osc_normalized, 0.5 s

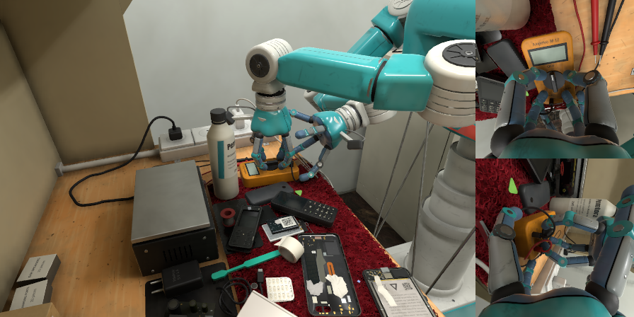R 518 -25 71, 95 0 -32, 23 -71 66, 126, tips 0 -67 123, 98 0 106, 0 96 108, -58 0 123. L 556 -28 51, -1 0 -100, 49 -87 -1, 38, tips 0 26 123, 25 0 123, 0 -25 123, -26 0 123. Camera 752 512 411, -18 -83 -52, -96 26 -7

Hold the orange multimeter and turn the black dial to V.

[0.031, -0.002, -0.014, 0.000, 0.000, 0.000, -1.00, 0.000, 0.027, 0.000, 0.000, 0.000, 0.000, 0.000, 0.000, 0.000, 0.000, 0.000, 0.000, 0.003, 0.005, -0.010, 0.000, 0.000, 0.000, 0.40, 0.000, 0.000, 0.000, 0.000, 0.000, 0.000, 0.000, 0.000, 0.000, 0.000, 0.000, 0.000]
